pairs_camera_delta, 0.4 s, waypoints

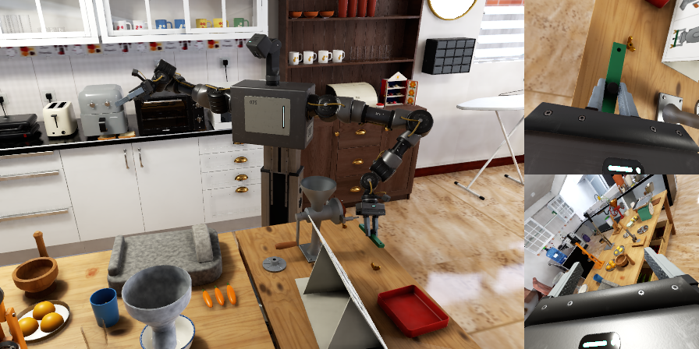R -580 -313 1636, -54 53 -65, -70 15 70, 110. L 438 236 1558, -1 98 -22, -95 -8 -32, 23. Base. Camera 926, -1 -91 -41

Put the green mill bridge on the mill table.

R: position x=+0 y=+0 z=+0 | L: position x=+12 y=+28 z=+10 rotation rx=+3.1 ry=+4.6 rz=-10.3 grip=-23 | base forward=+0 left=+0 turn_left=+0.1
